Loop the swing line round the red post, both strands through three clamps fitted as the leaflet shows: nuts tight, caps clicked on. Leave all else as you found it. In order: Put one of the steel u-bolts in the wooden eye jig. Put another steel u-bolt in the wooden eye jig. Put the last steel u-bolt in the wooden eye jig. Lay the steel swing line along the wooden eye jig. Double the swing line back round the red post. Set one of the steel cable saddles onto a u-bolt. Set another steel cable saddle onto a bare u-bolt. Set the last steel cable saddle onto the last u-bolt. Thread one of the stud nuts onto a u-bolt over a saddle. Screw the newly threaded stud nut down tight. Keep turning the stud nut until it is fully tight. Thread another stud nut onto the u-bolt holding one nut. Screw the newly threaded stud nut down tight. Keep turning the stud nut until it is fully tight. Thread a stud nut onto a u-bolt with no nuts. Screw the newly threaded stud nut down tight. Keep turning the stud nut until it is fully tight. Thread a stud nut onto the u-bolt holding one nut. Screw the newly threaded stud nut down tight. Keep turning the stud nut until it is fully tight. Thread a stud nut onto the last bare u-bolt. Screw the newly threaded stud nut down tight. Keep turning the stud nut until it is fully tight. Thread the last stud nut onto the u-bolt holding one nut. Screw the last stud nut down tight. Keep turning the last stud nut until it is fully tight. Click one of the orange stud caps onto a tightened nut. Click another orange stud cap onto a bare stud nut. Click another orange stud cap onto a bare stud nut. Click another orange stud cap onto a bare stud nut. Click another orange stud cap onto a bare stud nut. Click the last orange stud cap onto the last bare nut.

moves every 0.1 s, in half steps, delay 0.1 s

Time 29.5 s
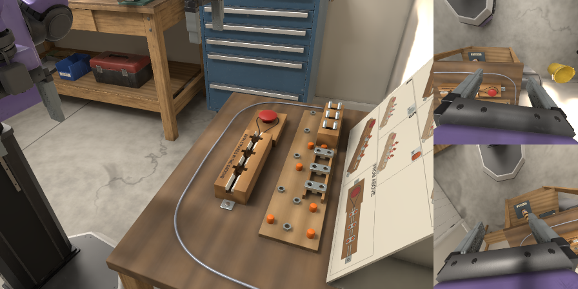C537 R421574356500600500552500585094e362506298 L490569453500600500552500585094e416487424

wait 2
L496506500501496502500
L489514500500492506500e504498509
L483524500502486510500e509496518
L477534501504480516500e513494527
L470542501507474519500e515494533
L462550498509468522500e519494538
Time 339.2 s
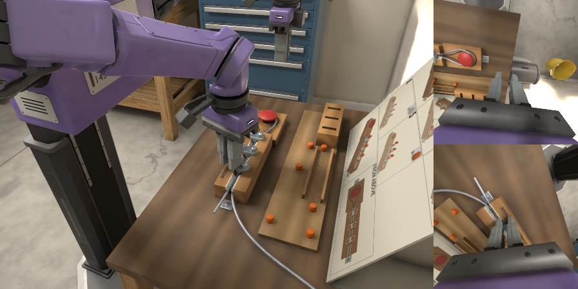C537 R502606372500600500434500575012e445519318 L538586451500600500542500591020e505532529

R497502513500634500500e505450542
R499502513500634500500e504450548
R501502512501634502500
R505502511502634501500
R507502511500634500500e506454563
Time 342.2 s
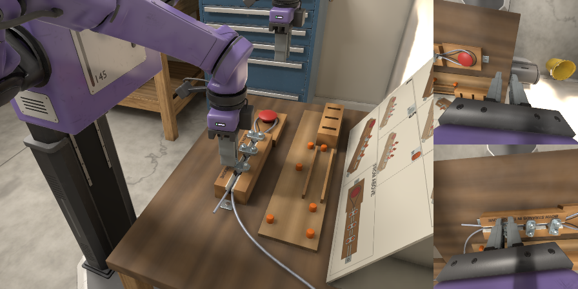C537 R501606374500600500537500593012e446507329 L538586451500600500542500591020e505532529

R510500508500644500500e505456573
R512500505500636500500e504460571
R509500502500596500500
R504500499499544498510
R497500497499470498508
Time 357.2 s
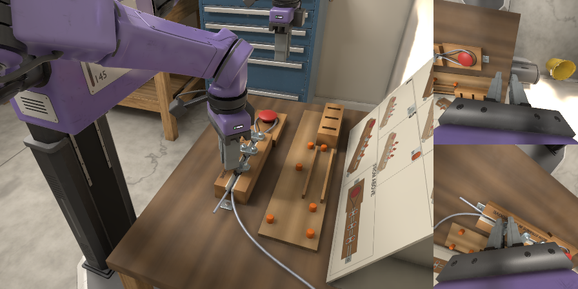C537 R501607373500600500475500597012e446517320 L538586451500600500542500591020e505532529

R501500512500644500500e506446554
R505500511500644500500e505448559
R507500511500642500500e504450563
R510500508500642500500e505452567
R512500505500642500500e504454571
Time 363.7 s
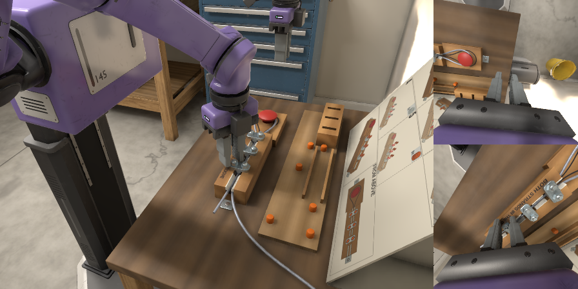C537 R502607375500600500579500561020e447503335 L538586451500600500542500591020e505532529

R495500489500358500500e494554437
R497500488500358500500e494554444
R499500488500358500500e495556448
R501500487500358500500e497556455
R503500489500366500500e496552462
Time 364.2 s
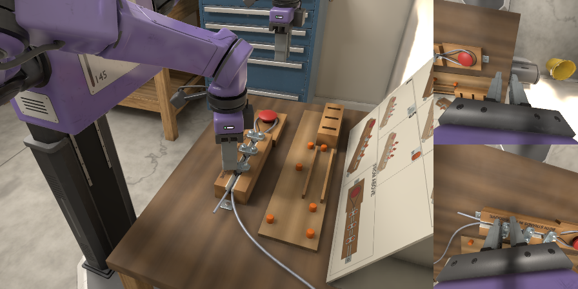C537 R501607373500600500477500597020e446517320 L538586451500600500542500591020e505532529

R502500491500404500500
R501500496500448500500
hold
hold
hold
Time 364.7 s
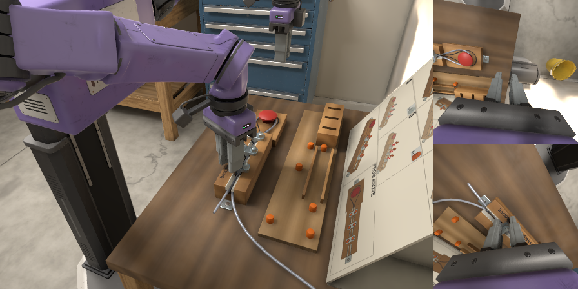C537 R502607372500600500438500579020e446522317 L538586451500600500542500591020e505532529

hold
R499500504500546500480
R498500507500594500500e502464524
R497500511500630500500
R497500511500640500500e505448542
R501500512500642500500e506448548
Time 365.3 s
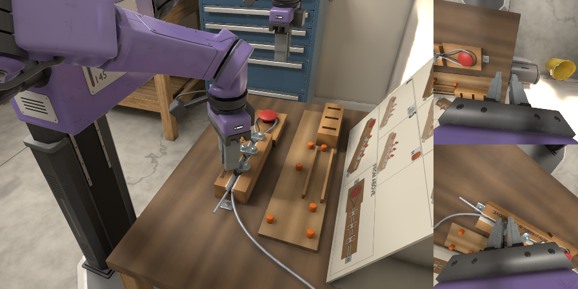C537 R501607373500600500485500599012e446515322 L538586451500600500542500591020e505532529

R503500512500644500500e505448552
R507500511500644500500e507448558
R508500508500642500500e506450563
R510500506500642500500e505452567
R511500503500634500500e503458567
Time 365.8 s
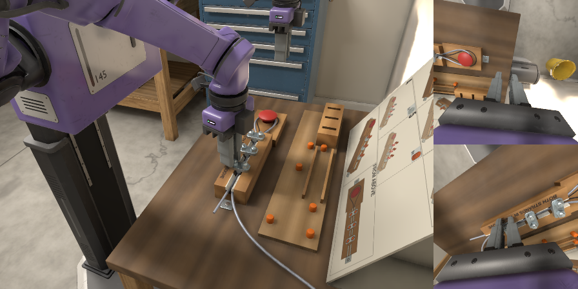C537 R502607376500600500578500562012e448504334 L538586451500600500542500591020e505532529

R509500502500596500500e502472549
R504500501500552500510
R502500499499518498508
hold
hold
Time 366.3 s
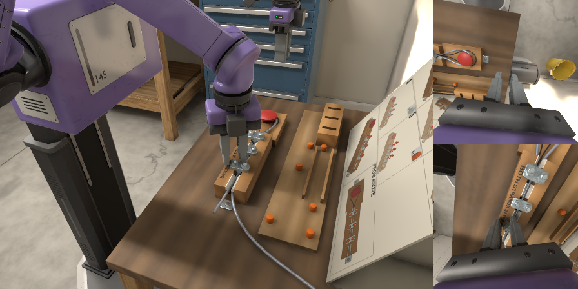C537 R504607376500600500599500513020e448500341 L538586451500600500542500591020e505532529

R498500501500490500500
R494500500500452500500
R491500498501408502500e497530449
R490500494500374500500e497544433
R491500490500362500500e496550429
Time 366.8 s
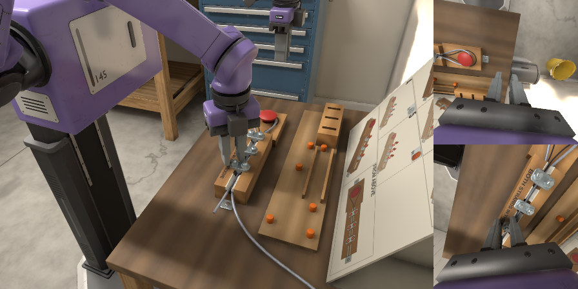C537 R503607376500600500590500544020e447504335 L538586451500600500542500591020e505532529

R493500489500358500500e495552433
R493500489500358500500e494554439
R495500489500358500500e494556444
R499500488500358500500e493554450
R501500487500358500500e495556456
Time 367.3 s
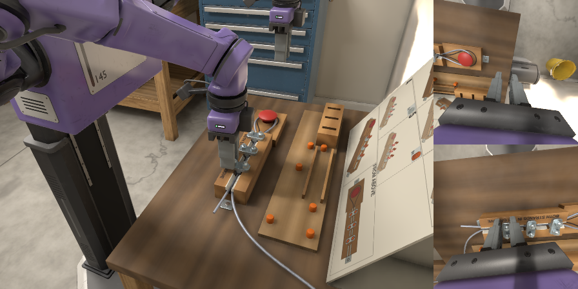C537 R501607374500600500518500598020e446513324 L538586451500600500542500591020e505532529

R503500487500364500500e497552464
R502500491500404500500e498538476
R503500495500448500480
hold
hold
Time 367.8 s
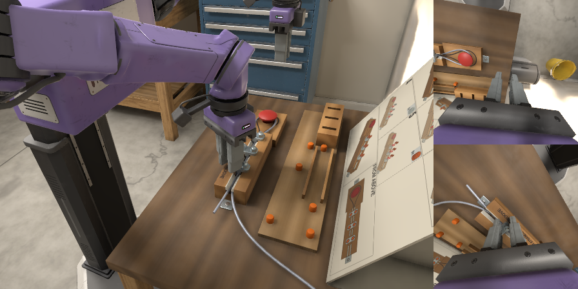C537 R502607372500600500439500579012e446522317 L538586451500600500542500591020e505532529

hold
R499500502500508500500
R497500505500542500500
R496500507500582500500e504468522
R497500511500612500500
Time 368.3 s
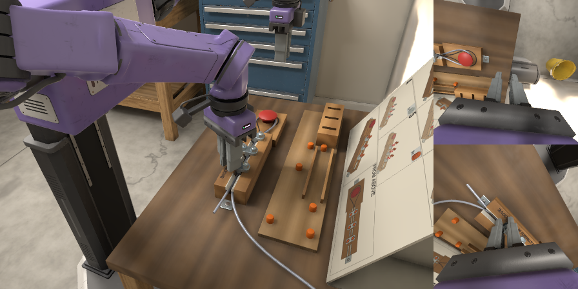C537 R502607372500600500443500582012e446521317 L538586451500600500542500591020e505532529

R499500511500622500500e505456534
R501500512500624500500e504454540
R503500512500626500500e505456544
R504500509500626500500e504454548
R506500509500620500500e504456548
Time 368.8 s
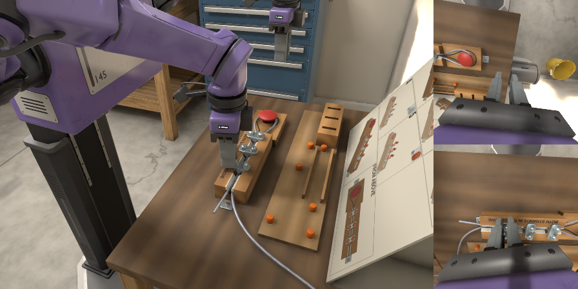C537 R501607374500600500525500597012e447512325 L538586451500600500542500591020e505532529

R505500505500586500500
hold
hold
hold
hold
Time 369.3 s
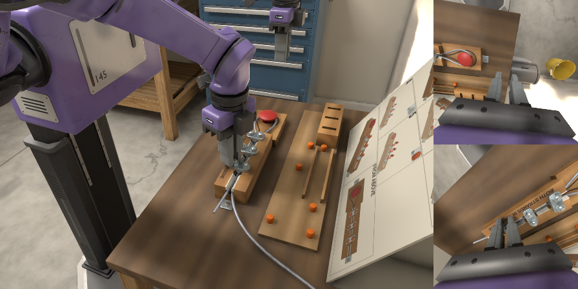C537 R502607376500600500573500568012e447506332 L538586451500600500542500591020e505532529

hold
R502500499500536500500
R505500503500570500500e503476534
R507500502500598500500
R509500502498600501500e502470549
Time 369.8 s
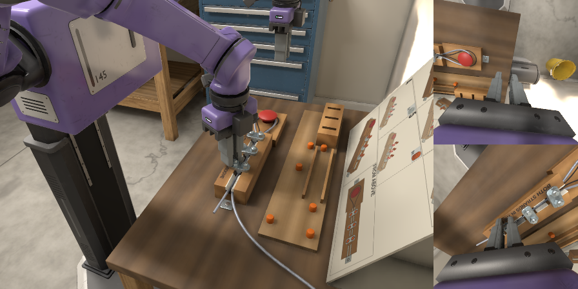C537 R502607376500600501583500556012e447504334 L538586451500600500542500591020e505532529

R506500500498572501500
R502500499500540500500
hold
hold
hold
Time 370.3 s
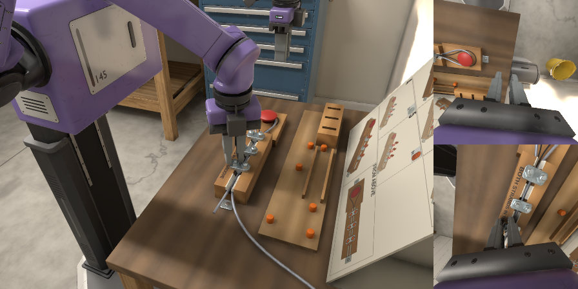C537 R504607376500600501599500513013e448501340 L538586451500600500542500591020e505532529

R499500496498502501510
R499500496498502501507
hold
hold
hold
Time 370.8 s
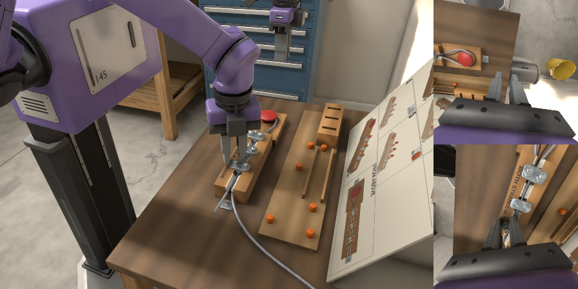C537 R504607376500600500599500512020e448501340 L538586451500600500542500591020e505532529

hold
R501496502
R501478502
R502456501500496500504
R518432499499482498500
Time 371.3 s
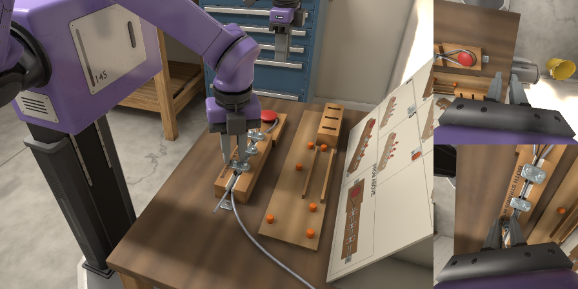C537 R504605376500600500599500512020e447500341 L538586451500600500542500591020e505532529

R539422500500464500500e491502482
R566438501500442500500e518526481
R585464502500426500500e543548484
R598488501500416500500e560562493
R602498502500414500500e566572499
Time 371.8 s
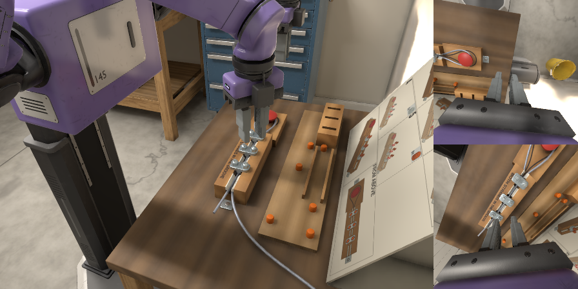C537 R515593377500600500589500545024e448502338 L538586451500600500542500591020e505532529

R600508503500412500500
R598522501500414500500
R583548501499426498500
R565572502499444498500
R538580502499466498500e536566509
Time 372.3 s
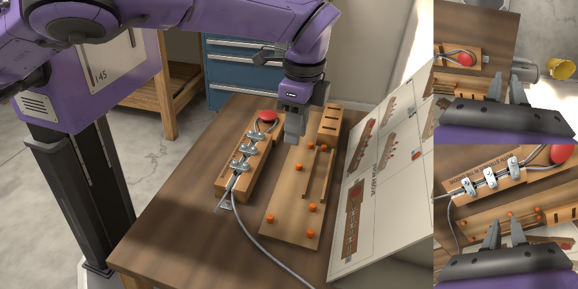C537 R535597377499600500548500588024e462518340 L538586451500600500542500591020e505532529

R519572501
R504546501499494498500
R500522500
R500506500
R500502500
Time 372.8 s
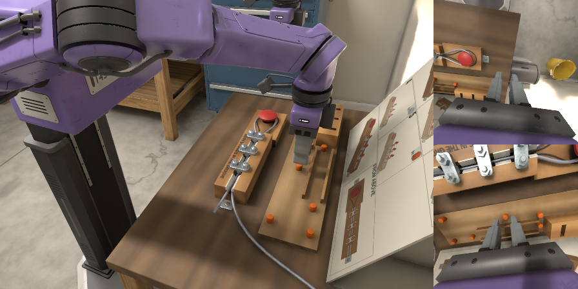C537 R538609377500600500538500593024e467527342 L538586451500600500542500591020e505532529

hold
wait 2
R500514500
R500528500
R498538501
R500536500
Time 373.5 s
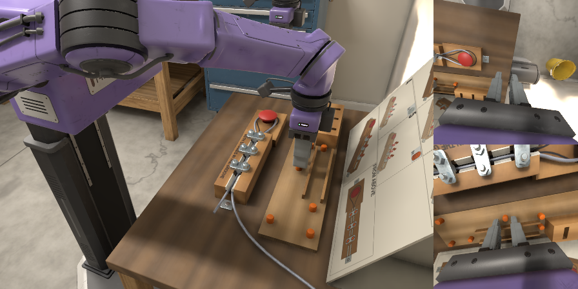C537 R538612377500600500538500593024e468529342 L538586451500600500542500591020e505532529

hold
R500510500
hold
R498502501
R500500500500500500476
R500500500
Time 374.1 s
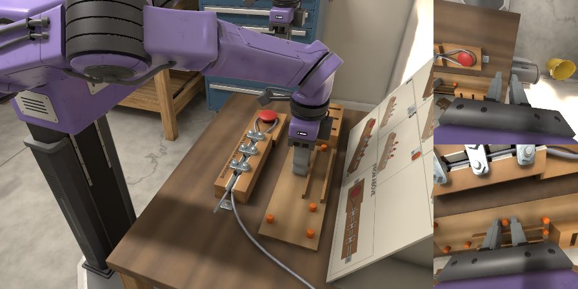C537 R538615377500600500538500593024e468530342 L538586451500600500542500591020e505532529

hold
hold
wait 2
R498476501
R493450506
R472432528e480454493
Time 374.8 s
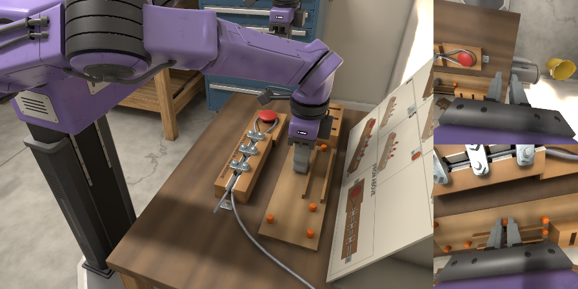C537 R538614378500600500538500593012e468530343 L538586451500600500542500591020e505532529

R446430553e474442496
R421446578e471438501
R408464592e474440511
R415480584
R431490568
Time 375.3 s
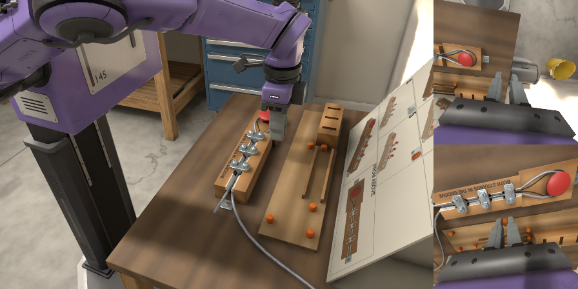C537 R525602391501600499538500593012e463518342 L538586451500600500542500591020e505532529

R459494540
hold
hold
hold
hold
hold
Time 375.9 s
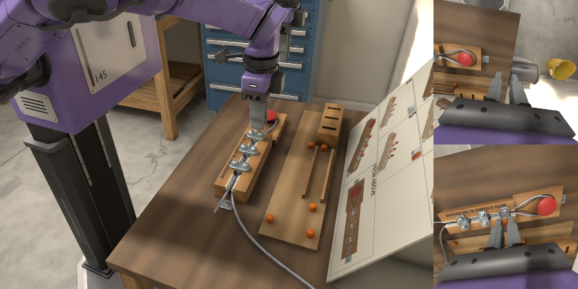C537 R518601397500600500538500593012e461513345 L538586451500600500542500591020e505532529

hold
R487506505
R478514510
R478520510
R487524505
R496518501
hold
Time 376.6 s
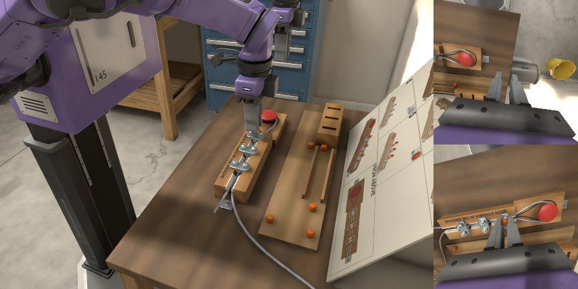C537 R515604399500600500538500592012e461513345 L538586451500600500542500591020e505532529

hold
hold
R500508500
R500512500e505512495
R500518500e507514494
R499522498e507514496
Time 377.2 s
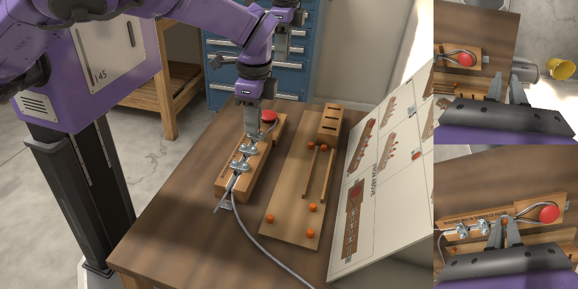C537 R515605399500600500538500592012e462514345 L538586451500600500542500591020e505532529

R499522498
R499520498
R499512498
R499504498
R499502498
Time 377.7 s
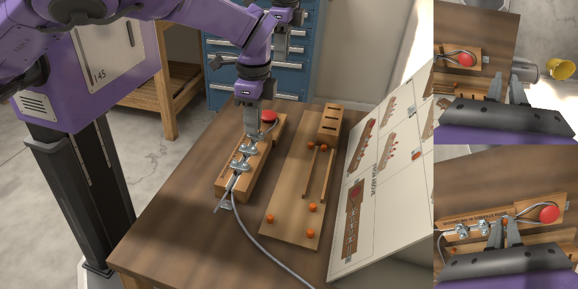C537 R515605399501600500538500592012e462514345 L538586451500600500542500591020e505532529

hold
hold
hold
hold
R500502500500500500510
R500502500500500500506
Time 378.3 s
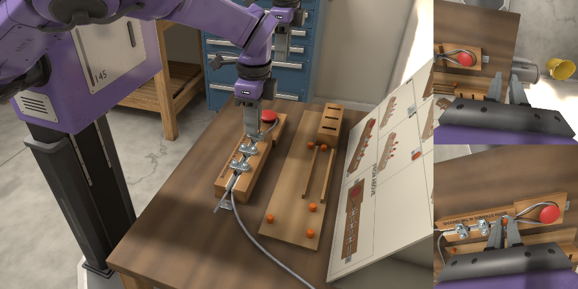C537 R515605399500600500538500592017e461514345 L538586451500600500542500591020e505532529

hold
hold
R500486500
R500464500
R501436489500500500506
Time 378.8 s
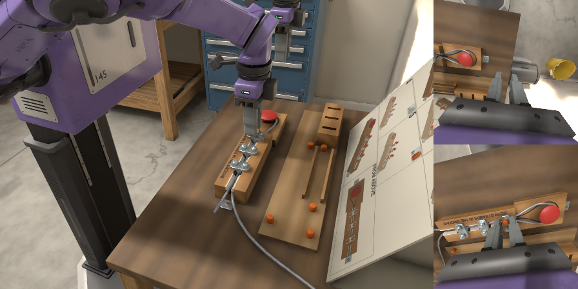C537 R515603399500600500538500592018e461513345 L538586451500600500542500591020e505532529

R501414473e467470478
R503414441e460476457
R505436401
R507464370
R509486351e453512421
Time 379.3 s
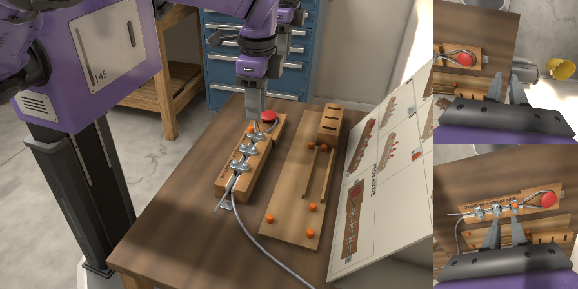C537 R516589388500600500538500593024e455509339 L538586451500600500542500591020e505532529

R509496347e453522423
R509500347e456528427
R509512351e460530436
R508530364e469536444
R505560391
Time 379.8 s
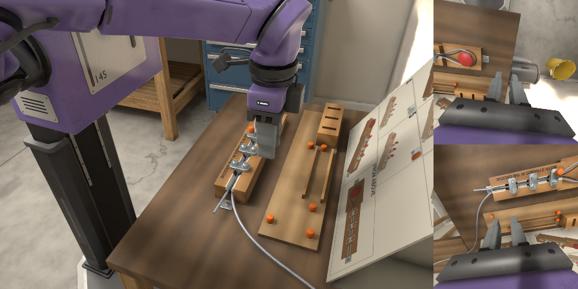C537 R519589353500600500538500593024e444514320 L538586451500600500542500591020e505532529

R504586429
R501598463
R501590487e516540490
R499566496
R500536500
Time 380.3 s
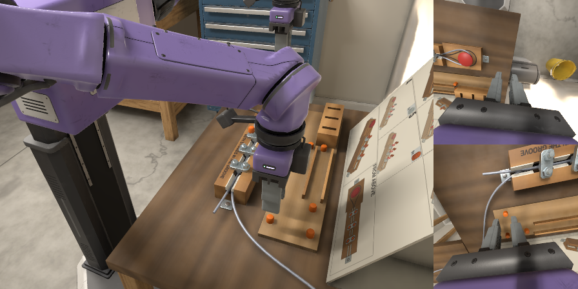C537 R519607344500600500538500593024e445523316 L538586451500600500542500591020e505532529

hold
hold
hold
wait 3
R499512502
R499526502500502500500
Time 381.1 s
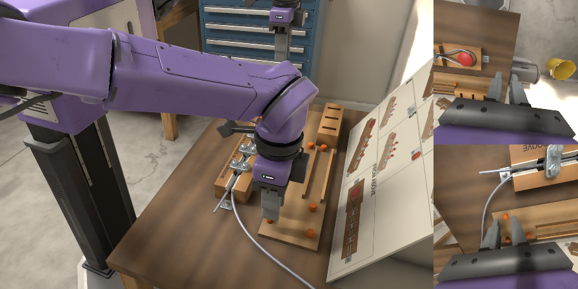C537 R519609343500600500538500592024e446524316 L538586451500600500542500591020e505532529

R499536502
R498534501
R498522501
hold
R500502500
